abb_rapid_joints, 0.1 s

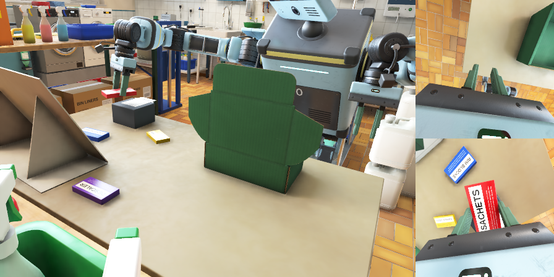R joints 146 75 -102 87 88 -87 31, 542 -552 131, 20 -7 -98, -35 -94 0, 58. L joints 151 58 -101 126 98 -87 67, 454 248 145, 17 0 -98, -1 -100 0, 28. Torso joints 261. Base. Camera 1285 276 415, -79 -47 -39, -53 85 5
T_ROB_R: MoveAbsJ [146.1,75.4,-102.0,86.8,88.3,-87.2,31.1], vmax, fine, tool0;
T_ROB_R: g_MoveTo 57.5;
T_ROB_L: MoveAbsJ [151.0,58.2,-100.8,126.4,97.5,-87.1,66.9], vmax, fine, tool0;
T_ROB_L: g_MoveTo 28.3;
Set_torso [260.6];
Set_base [0.0,0.0,0.0];

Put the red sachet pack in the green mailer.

T_ROB_R: MoveAbsJ [146.4,73.4,-102.1,95.7,89.3,-87.0,39.3], vmax, fine, tool0;
T_ROB_R: g_MoveTo 55.7;
T_ROB_L: MoveAbsJ [151.2,58.3,-100.7,126.4,97.7,-87.2,66.8], vmax, fine, tool0;
Set_torso [259.2];
